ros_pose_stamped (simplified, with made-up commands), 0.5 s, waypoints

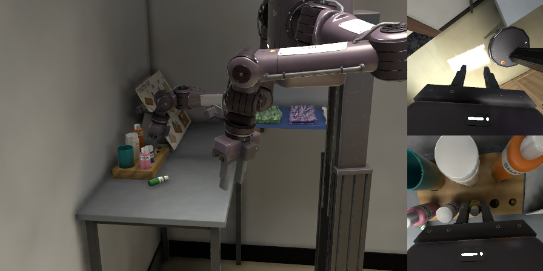R 518 -340 58, 25 -6 -97, -23 -97 0, 26. L 306 360 233, 11 -13 -98, -76 -65 0, 41. Base. Camera 440 1358 688, -7 -94 -32, -100 8 -2
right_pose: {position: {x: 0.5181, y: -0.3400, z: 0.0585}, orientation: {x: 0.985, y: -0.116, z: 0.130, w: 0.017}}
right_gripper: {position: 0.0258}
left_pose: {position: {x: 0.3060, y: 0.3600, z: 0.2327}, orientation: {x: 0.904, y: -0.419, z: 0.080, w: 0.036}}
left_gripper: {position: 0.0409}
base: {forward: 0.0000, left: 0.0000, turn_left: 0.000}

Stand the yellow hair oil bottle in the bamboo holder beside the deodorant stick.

right_pose: {position: {x: 0.5183, y: -0.3399, z: 0.0581}, orientation: {x: 0.985, y: -0.116, z: 0.129, w: 0.017}}
right_gripper: {position: 0.0408}
left_pose: {position: {x: 0.3061, y: 0.3600, z: 0.2327}, orientation: {x: 0.904, y: -0.419, z: 0.079, w: 0.036}}
